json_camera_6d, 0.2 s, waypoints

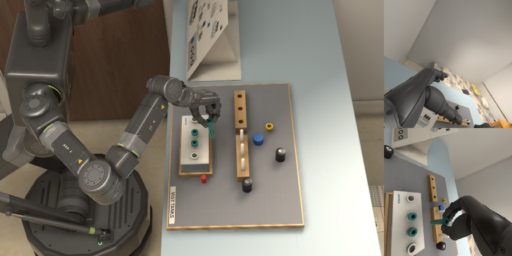R 51 -24 1890, 30 76 58, 70 -59 41, 14, tips 14 29 124, 24 59 126, 6 58 125, -10 42 56, -22 42 51. L 61 -501 1979, 24 88 -42, -97 19 -14, 96, tips 15 12 123, 21 -106 124, 4 -106 125, -13 -107 122, -28 -104 102. Base. Camera 1637, -7 -63 -77
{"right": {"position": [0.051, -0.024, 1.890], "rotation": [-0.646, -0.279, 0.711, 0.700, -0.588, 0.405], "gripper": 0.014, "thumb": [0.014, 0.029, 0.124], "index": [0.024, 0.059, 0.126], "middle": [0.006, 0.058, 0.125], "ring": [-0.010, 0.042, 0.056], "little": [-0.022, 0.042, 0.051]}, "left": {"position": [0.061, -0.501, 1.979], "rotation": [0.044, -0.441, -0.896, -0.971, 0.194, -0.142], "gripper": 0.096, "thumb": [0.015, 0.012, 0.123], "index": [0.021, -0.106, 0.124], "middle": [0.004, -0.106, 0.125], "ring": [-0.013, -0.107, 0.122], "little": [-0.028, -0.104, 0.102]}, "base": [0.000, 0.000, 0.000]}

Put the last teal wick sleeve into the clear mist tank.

{"right": {"position": [0.015, 0.003, 1.864], "rotation": [-0.603, -0.321, 0.731, 0.749, -0.544, 0.379], "gripper": 0.000, "thumb": [0.016, 0.041, 0.121], "index": [0.023, 0.053, 0.124], "middle": [0.006, 0.053, 0.123], "ring": [-0.011, 0.042, 0.056], "little": [-0.021, 0.041, 0.052]}, "left": {"position": [0.061, -0.501, 1.979], "rotation": [0.044, -0.440, -0.897, -0.971, 0.194, -0.143], "gripper": 0.096, "thumb": [0.015, 0.012, 0.123], "index": [0.021, -0.106, 0.124], "middle": [0.004, -0.106, 0.125], "ring": [-0.013, -0.107, 0.122], "little": [-0.028, -0.104, 0.102]}, "base": [0.000, 0.000, 0.000]}
